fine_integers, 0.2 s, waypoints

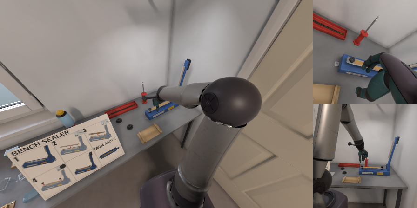R 544 -32 932, 0 0 -100, 100 -6 0, 46, tips 15 16 124, 24 78 125, 6 77 125, -10 41 66, -21 39 60. Base. Camera 21 129 1461, 71 -22 -67, -29 -96 0
54416,-3196,93158,-22894,-21502,38,4630,1487,1634,12440,2427,7786,12524,614,7742,12540,-988,4052,6568,-2144,3865,5997,0,0,0

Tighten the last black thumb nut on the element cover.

done
